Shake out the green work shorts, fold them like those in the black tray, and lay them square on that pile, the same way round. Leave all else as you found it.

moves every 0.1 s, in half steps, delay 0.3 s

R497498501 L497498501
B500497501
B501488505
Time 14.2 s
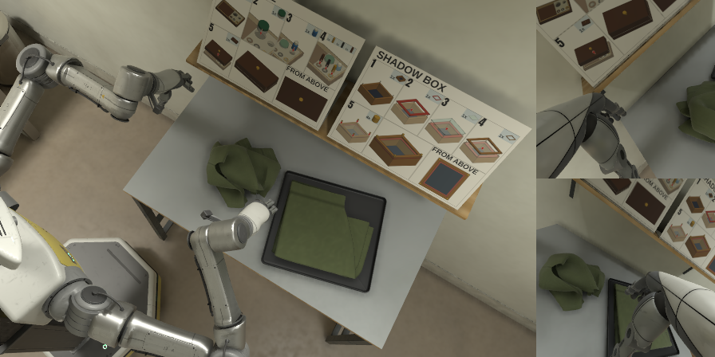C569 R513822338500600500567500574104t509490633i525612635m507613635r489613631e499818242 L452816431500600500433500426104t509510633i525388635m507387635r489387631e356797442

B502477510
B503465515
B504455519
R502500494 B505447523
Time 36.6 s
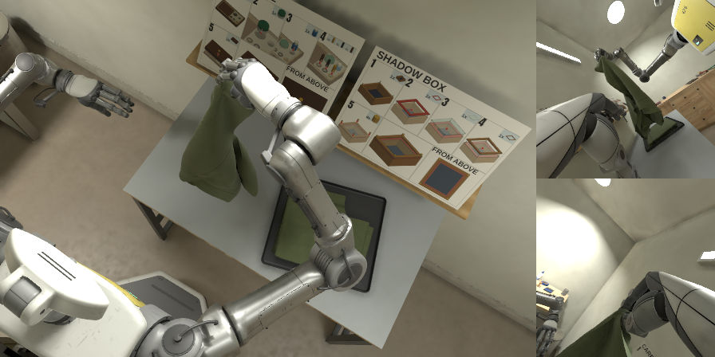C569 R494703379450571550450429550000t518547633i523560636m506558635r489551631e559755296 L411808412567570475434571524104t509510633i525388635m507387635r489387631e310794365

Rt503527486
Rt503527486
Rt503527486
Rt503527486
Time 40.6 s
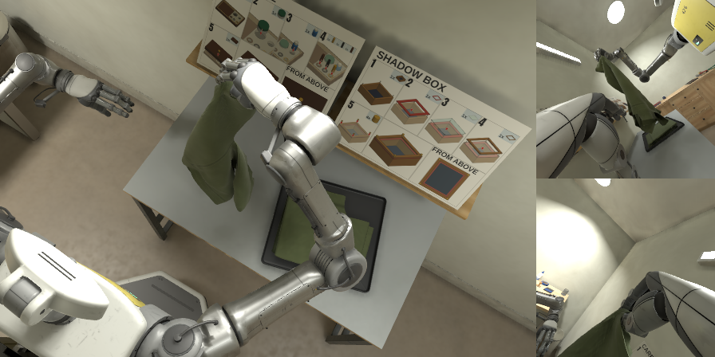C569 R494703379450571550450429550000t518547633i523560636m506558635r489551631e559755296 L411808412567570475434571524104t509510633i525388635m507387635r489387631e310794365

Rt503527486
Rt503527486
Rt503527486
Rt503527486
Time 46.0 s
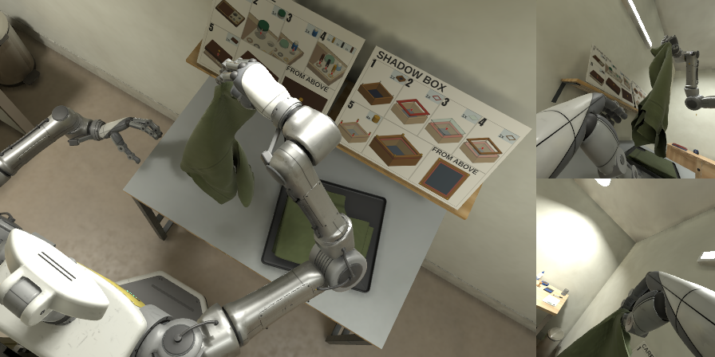C569 R494703379450570550450429550000t518547633i523560636m506558635r489551631e559755296 L432827393578525443440555442089t510502633i525397635m506395635r489395631e317819348

Rt503527486 L526524474467490499500t500498500i500502500m500502500r500502500e515530465
Rt503527486 L523522474470492499500m500502500r500502500e514526471
Rt503527486 L523522474470494499500t500498500i500502500r500502500
Rt503527486 L522522475470492499500m500502500
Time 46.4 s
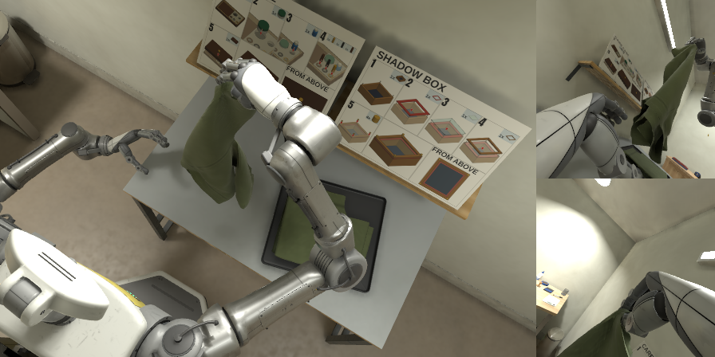C569 R494703379450570550450429550000t518547633i523560636m506558635r489551631e559755296 L438832387582509443445538426085t510499633i524399635m506398635r489398631e319825341

Rt503527486 L520520476470492499500t500498500i500502500r500502500
Rt503527486 L518518477473494500500m500502500
Rt503527486 L518518477476494500500t500498500r500502500
Rt503527486 L518518480477494499500
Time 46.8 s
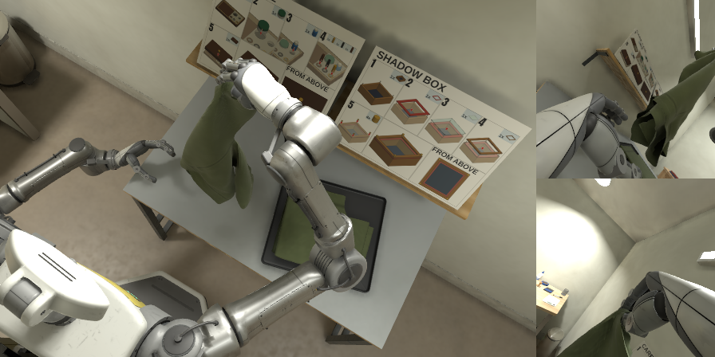C569 R494703379450570550450429550000t518547633i523560636m506558635r489551631e559755296 L443836383585496447449520416081t511498634i524401635m506400635r489400631e321829335

Rt503527486 L516514481480496499500m500501500
Rt503527486 L508508487488498501500
Rt503527486 L501502494496498501500
Rt503527486 L499498498
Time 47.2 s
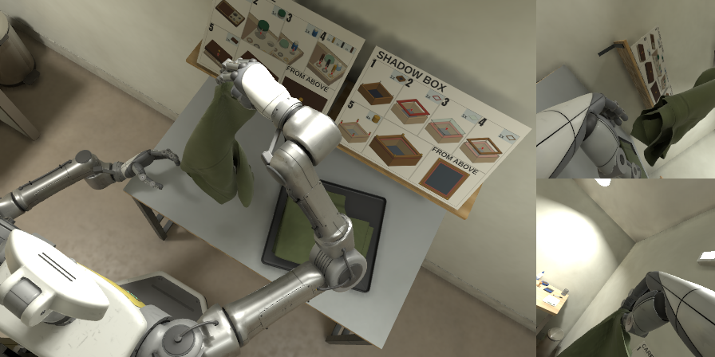C569 R494703378450570550450429550000t518547633i523560636m506558635r489551631e559755296 L447840379587485453453504412078t511496634i524402635m506402635r489402631e322832331

Rt503527486
Rt503527486
Rt503527486
Rt503527486
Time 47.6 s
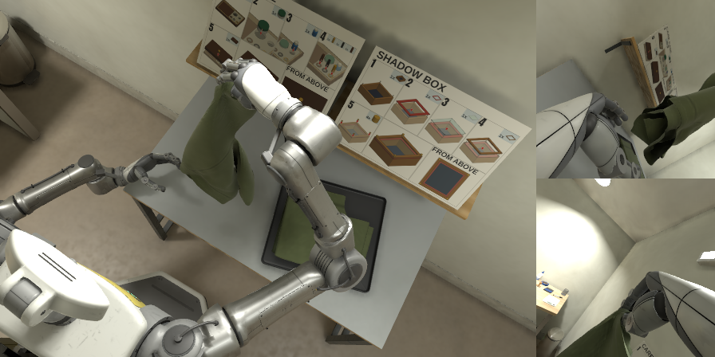C569 R494703379450570550450429550000t518547633i523560636m506558635r489551631e559755296 L449841377588482455455499411077t511496634i524402635m506402635r489402631e322832330

Rt503527486
Rt503527486
Rt503527486
Rt503527486
Rt503527486
Rt503527486
Rt503527486
Rt503527486
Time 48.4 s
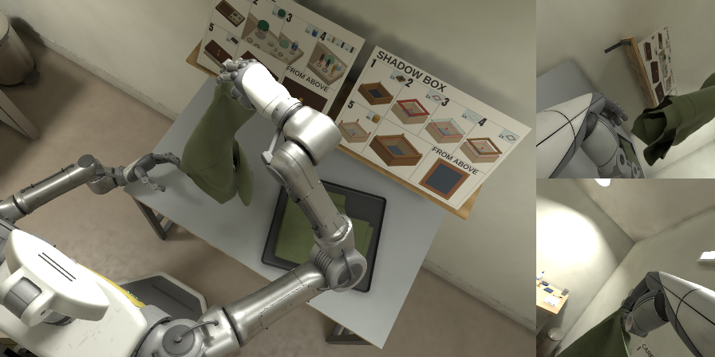C569 R494703379450570550450429550000t518547633i523560636m506558635r489551631e559755296 L449841377588483455455499411077t511496634i524402635m506402635r489402631e322832330

Rt503527486
Rt503527486
Rt503527486
Rt503527486
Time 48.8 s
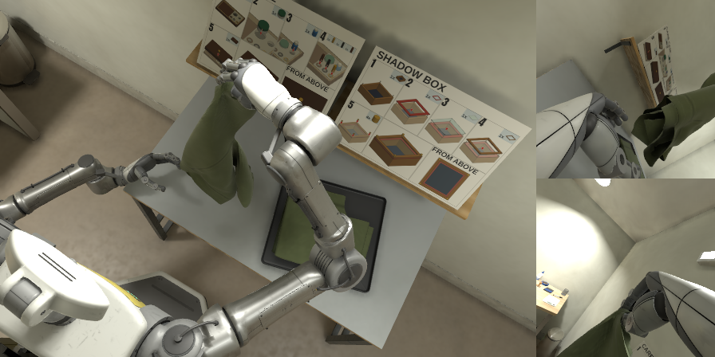C569 R494703379450570550450429550000t518547633i523560636m506558635r489551631e559755296 L449841377588483455455499411077t511496634i524402635m506402635r489402631e322832330

Rt503527486
Rt503527486
Rt503527486
Rt503527486
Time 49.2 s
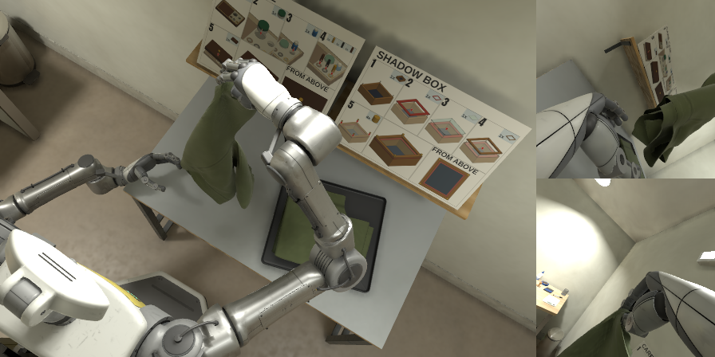C569 R494703379450570550450429550000t518547633i523560636m506558635r489551631e559755296 L449841377588483455455499411077t511496634i524402635m506402635r489402631e322832330

Rt503527486
Rt503527486
Rt503527486
Rt503527486
Rt503527486
Rt503527486
Rt503527486
Rt503527486
Rt503527486
Rt503527486
Rt503527486
Rt503527486
Rt503527486
Rt503527486
Rt503527486
Rt503527486
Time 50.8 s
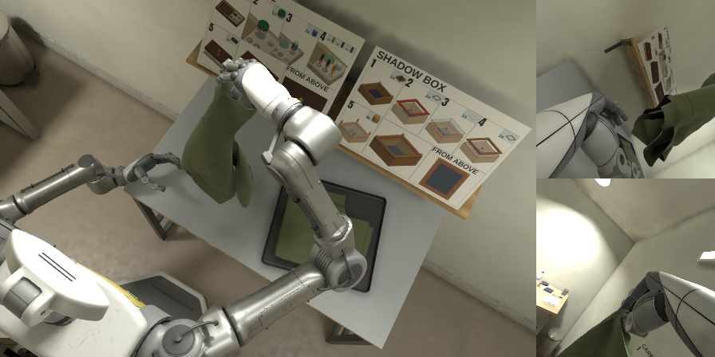C569 R494703379450570550450429550000t518547633i523560636m506558635r489551631e559755296 L449841377588483455455499411077t511496634i524402635m506402635r489402631e322832330

Rt503527486
Rt503527486
Rt503527486
Rt503527486
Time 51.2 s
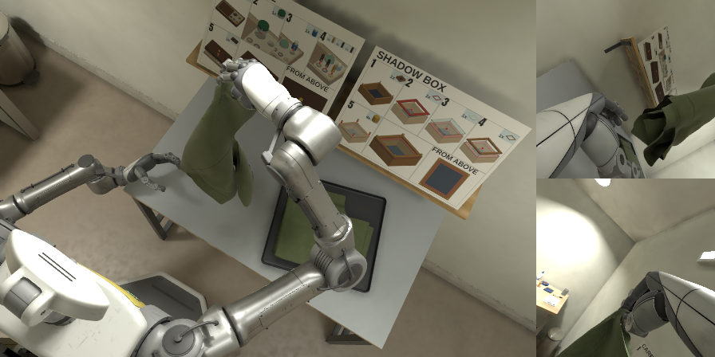C569 R494703379450570550450429550000t518547633i523560636m506558635r489551631e559755296 L449841377588483455455499411077t511496634i524402635m506402635r489402631e322832330

Rt503527486
Rt503527486
Rt503527486
Rt503527486
Rt503527486
Rt503527486
Rt503527486
Rt503527486
Rt503527486
Rt503527486
Rt503527486
Rt503527486
Rt503527486
Rt503527486
Rt503527486
Rt503527486
Rt503527486
Rt503527486
Rt503527486
Rt503527486
Rt503527486
Rt503527486
Rt503527486
Rt503527486
Rt503527486
Rt503527486
Rt503527486
Rt503527486
Rt503527486
Rt503527486
Rt503527486
Rt503527486
Rt503527486
Rt503527486
Rt503527486
Rt503527486 L500498497r500499500
Rt503527486 L515498494
Rt503527486 L532498490t500501500
Rt503527486 L544498486m500499500
Rt503527486 L549496483
Rt503527486 L552496480t500501500i500499500r500499500
Rt503527486 L554496479r500499500
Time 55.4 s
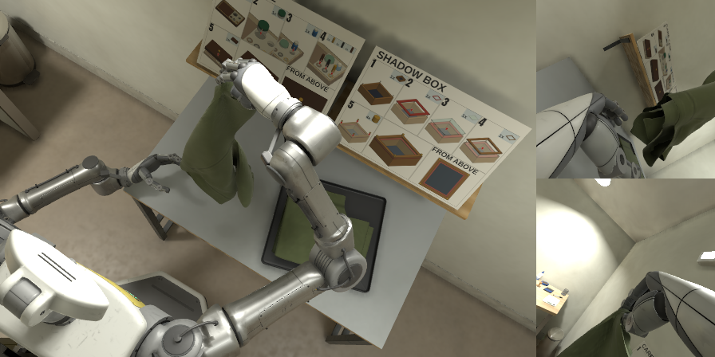C569 R494703379450570550450429550000t518547633i523560636m506558635r489551631e559755296 L453841376588482455454499411078t511496634i524402635m506402635r489401631e324833331

Rt503527486 L557494477t500502500i500498500m500499500r500499500
Rt503527486 L558494474r500499500
Rt503527486 L558494474m500499500
Rt503527486 L556492473
